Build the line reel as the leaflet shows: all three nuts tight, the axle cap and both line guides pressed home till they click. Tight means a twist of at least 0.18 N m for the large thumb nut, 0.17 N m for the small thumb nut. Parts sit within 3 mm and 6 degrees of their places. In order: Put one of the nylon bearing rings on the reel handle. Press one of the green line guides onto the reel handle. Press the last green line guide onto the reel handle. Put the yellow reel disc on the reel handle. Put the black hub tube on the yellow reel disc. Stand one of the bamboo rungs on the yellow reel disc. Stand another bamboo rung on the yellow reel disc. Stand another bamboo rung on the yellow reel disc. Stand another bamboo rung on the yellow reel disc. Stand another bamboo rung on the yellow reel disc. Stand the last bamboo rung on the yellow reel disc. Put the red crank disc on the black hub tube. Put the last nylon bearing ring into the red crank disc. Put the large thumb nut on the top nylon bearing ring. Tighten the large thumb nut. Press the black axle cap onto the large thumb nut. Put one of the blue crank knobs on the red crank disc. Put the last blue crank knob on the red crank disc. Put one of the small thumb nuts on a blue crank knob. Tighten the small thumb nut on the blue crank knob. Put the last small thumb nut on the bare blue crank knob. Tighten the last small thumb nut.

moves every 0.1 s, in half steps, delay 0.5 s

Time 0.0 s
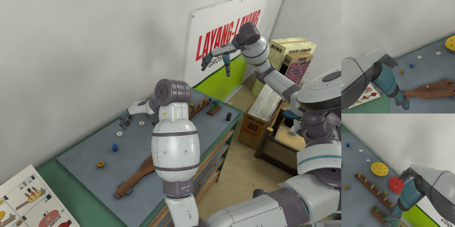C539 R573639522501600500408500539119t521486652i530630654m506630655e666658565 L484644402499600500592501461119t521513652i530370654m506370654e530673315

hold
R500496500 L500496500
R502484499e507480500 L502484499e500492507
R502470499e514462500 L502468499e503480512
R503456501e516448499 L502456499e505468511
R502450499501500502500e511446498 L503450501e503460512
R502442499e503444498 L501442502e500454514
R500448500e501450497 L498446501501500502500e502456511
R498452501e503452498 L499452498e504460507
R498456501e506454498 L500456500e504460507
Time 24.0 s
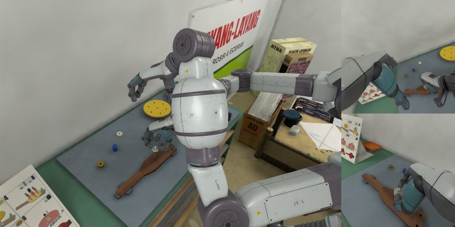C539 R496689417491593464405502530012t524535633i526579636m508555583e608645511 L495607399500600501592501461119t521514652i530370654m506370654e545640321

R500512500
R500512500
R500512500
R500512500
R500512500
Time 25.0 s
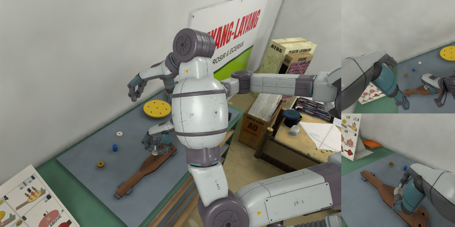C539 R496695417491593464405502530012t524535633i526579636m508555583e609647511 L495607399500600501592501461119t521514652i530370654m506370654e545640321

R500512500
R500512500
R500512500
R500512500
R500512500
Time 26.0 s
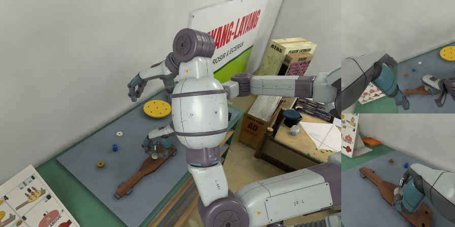C539 R496701417491593464405502530012t524535633i526579636m508555583e610651510 L495607399500600501592501461119t521514652i530370654m506370654e545640321

R500510500
R500512500
R500512500
R500512500
R500510500
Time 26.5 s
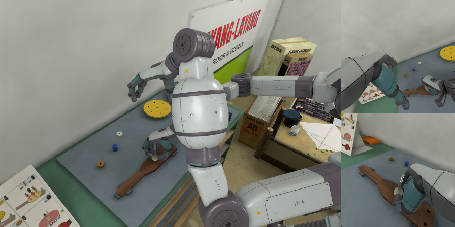C539 R496704417491593464405502530012t524535633i526579636m508555583e610652509 L495607399500600501592501461119t521514652i530370654m506370654e545640321

R500508500
hold
Ri501496499
hold
Ri501497499
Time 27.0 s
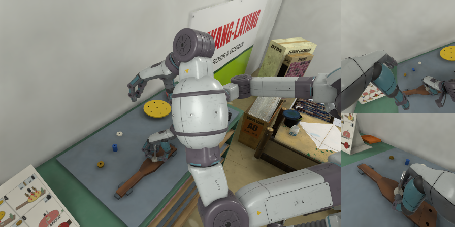C539 R496707417491593464405502530012t524535633i526579636m508555583e611654509 L495607399500600501592501461119t521514652i530370654m506370654e545640321

Rt500501500i500499500
Rt500499500i499500500
Ri500501500
Rt500498500i500502500
hold
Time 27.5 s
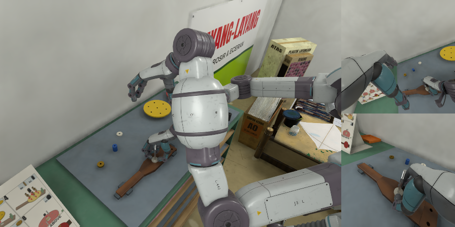C539 R496708417491593464405502530012t525535633i526579636m508555583e611654509 L495607399500600501592501461119t521514652i530370654m506370654e545640321

Rt500497500i499504500
Rt500494500i499509499m500500502
Rt500492500i498513499m500499506
Ri498512499m500500507
Rt500498500i499506500m500500506
Rm500500504
hold
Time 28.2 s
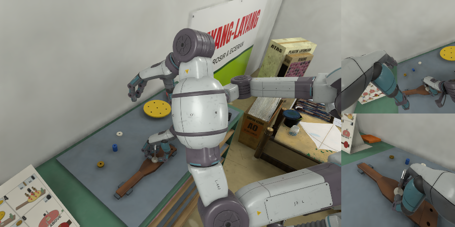C539 R496708417491593464405502530015t525532633i526581636m508555583e611654509 L495607399500600501592501461119t521514652i530370654m506370654e545640321

Ri500499500
hold
Ri500498501
R500500500
Ri500498501
